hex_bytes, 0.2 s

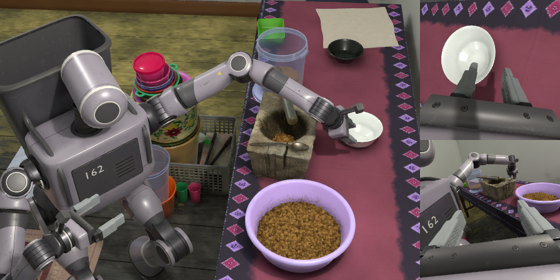R -334 1229 1055, 70 7 71, 71 -3 -70, 94. L 383 1379 1472, 55 78 32, -5 41 -91, 44. Camera 1492, -4 68 73, 100 5 0

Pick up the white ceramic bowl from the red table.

80080080080080080000080880880C800800800875
